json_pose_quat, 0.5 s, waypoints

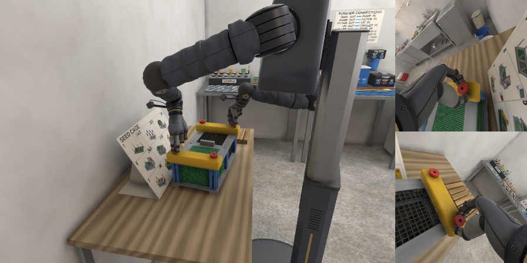R 315 -235 184, 0 0 -100, 65 -76 0, 27, tips 16 25 124, 24 67 126, 6 68 125, -10 43 56, -22 41 51. L 444 121 184, 0 0 -100, 60 -80 0, 27, tips 15 -26 124, 24 -68 125, 7 -67 125, -10 -42 56, -22 -41 51. Base. Camera -69 875 647, 43 -81 -40, -89 -46 -3
{"right": {"position": [0.315, -0.235, 0.184], "rotation": [0.002, 0.938, 0.347, 0.000], "gripper": 0.027, "thumb": [0.016, 0.025, 0.124], "index": [0.024, 0.067, 0.126], "middle": [0.006, 0.068, 0.125], "ring": [-0.010, 0.043, 0.056], "little": [-0.022, 0.041, 0.051]}, "left": {"position": [0.444, 0.121, 0.184], "rotation": [0.001, -0.949, -0.316, -0.001], "gripper": 0.027, "thumb": [0.015, -0.026, 0.124], "index": [0.024, -0.068, 0.125], "middle": [0.007, -0.067, 0.125], "ring": [-0.010, -0.042, 0.056], "little": [-0.022, -0.041, 0.051]}, "base": [0.000, 0.000, 0.000]}

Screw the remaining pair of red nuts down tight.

{"right": {"position": [0.315, -0.235, 0.183], "rotation": [0.001, 0.753, 0.658, 0.001], "gripper": 0.038, "thumb": [0.016, 0.021, 0.124], "index": [0.024, 0.073, 0.126], "middle": [0.006, 0.073, 0.125], "ring": [-0.010, 0.042, 0.060], "little": [-0.021, 0.039, 0.057]}, "left": {"position": [0.445, 0.122, 0.184], "rotation": [-0.002, -0.755, -0.656, 0.000], "gripper": 0.037, "thumb": [0.015, -0.022, 0.124], "index": [0.024, -0.072, 0.125], "middle": [0.007, -0.073, 0.125], "ring": [-0.010, -0.040, 0.064], "little": [-0.022, -0.039, 0.056]}}
